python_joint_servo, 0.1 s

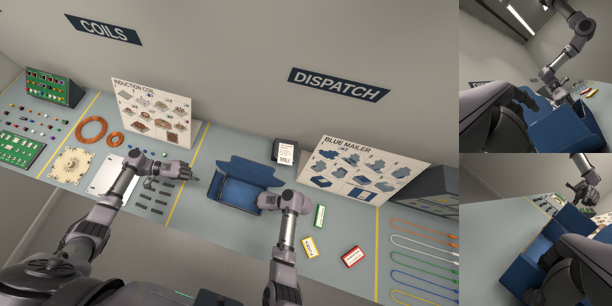R joints -3 -6 89 35 -91 -96, 323 -110 900, -3 8 -100, -9 99 9, 3, tips 15 34 124, 21 53 125, 5 52 125, -11 50 121, -29 52 109. L joints -4 30 77 115 -85 -105, 342 236 995, 13 -71 -69, -13 68 -72, 52, tips 15 -1 124, 25 -93 126, 5 -43 81, -11 -39 69, -27 -37 60. Torso joints 700. Base. Camera 214 16 1788, 35 10 -93, 28 -96 0
right.servo_j([-0.060, -0.110, 1.553, 0.618, -1.590, -1.679])
right.gripper.move(0.003)
right.move_thumb(0.015, 0.034, 0.124)
right.move_index(0.021, 0.053, 0.125)
right.move_middle(0.005, 0.052, 0.125)
right.move_ring(-0.011, 0.050, 0.121)
right.move_little(-0.029, 0.052, 0.109)
left.servo_j([-0.070, 0.522, 1.338, 2.012, -1.482, -1.830])
left.gripper.move(0.052)
left.move_thumb(0.015, -0.001, 0.124)
left.move_index(0.025, -0.093, 0.126)
left.move_middle(0.005, -0.043, 0.081)
left.move_ring(-0.011, -0.039, 0.069)
left.move_little(-0.027, -0.037, 0.060)
torso.move(0.700)
base.move(0.000, 0.000, 0.000)

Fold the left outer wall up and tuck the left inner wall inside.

right.servo_j([-0.059, -0.110, 1.540, 0.620, -1.582, -1.685])
right.gripper.move(0.000)
right.move_thumb(0.018, 0.065, 0.111)
right.move_index(0.020, 0.035, 0.116)
right.move_middle(0.005, 0.045, 0.122)
right.move_ring(-0.011, 0.047, 0.119)
right.move_little(-0.030, 0.052, 0.108)
left.servo_j([-0.071, 0.524, 1.340, 2.013, -1.482, -1.829])
left.gripper.move(0.086)
left.move_thumb(0.015, 0.012, 0.123)
left.move_index(0.026, -0.102, 0.125)
left.move_middle(0.005, -0.091, 0.125)
left.move_ring(-0.014, -0.083, 0.122)
left.move_little(-0.031, -0.062, 0.107)
